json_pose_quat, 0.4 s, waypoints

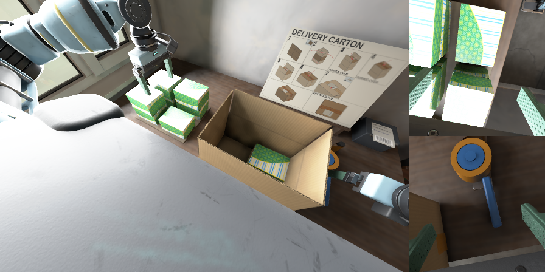R 423 -270 202, 50 -1 -87, -1 -100 0, 110. L 435 398 261, 0 -1 -100, -100 3 0, 110. Base. Head 31 57. Camera 146 36 574, 46 28 -84, 51 -86 0
{"right": {"position": [0.423, -0.270, 0.202], "rotation": [0.002, 0.966, -0.004, 0.258], "gripper": 0.110}, "left": {"position": [0.435, 0.398, 0.261], "rotation": [0.002, 0.696, -0.718, 0.002], "gripper": 0.110}, "base": [0.000, 0.000, 0.000], "head": [0.535, 1.001]}

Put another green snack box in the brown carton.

{"left": {"position": [0.437, 0.529, 0.216], "rotation": [0.000, 0.696, -0.718, 0.002]}}
